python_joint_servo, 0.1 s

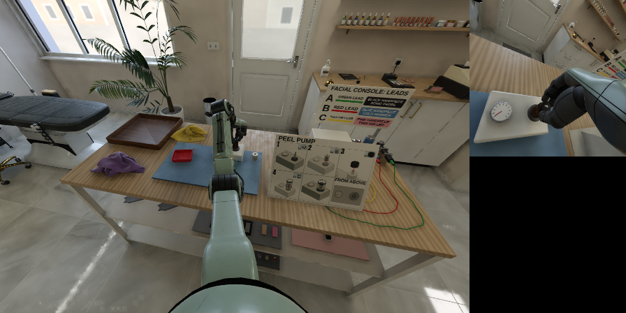R joints -8 60 57 -25 -89 38, 875 33 142, -1 -1 -100, 81 -59 0, 20, tips 19 36 148, 30 75 149, 8 74 149, -14 49 73. Torso joints 553. Camera 114 4 691, 75 3 -66, 4 -100 0
arm.servo_j([-0.132, 1.048, 1.003, -0.434, -1.559, 0.655])
arm.gripper.move(0.020)
arm.move_thumb(0.019, 0.036, 0.148)
arm.move_index(0.030, 0.075, 0.149)
arm.move_middle(0.008, 0.074, 0.149)
arm.move_ring(-0.014, 0.049, 0.073)
torso.move(0.553)

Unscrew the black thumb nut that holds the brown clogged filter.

arm.servo_j([-0.077, 0.999, 1.112, -0.228, -1.508, 0.328])
arm.gripper.move(0.005)
arm.move_thumb(0.021, 0.049, 0.145)
arm.move_index(0.029, 0.068, 0.147)
arm.move_middle(0.008, 0.068, 0.147)
arm.move_ring(-0.014, 0.050, 0.070)
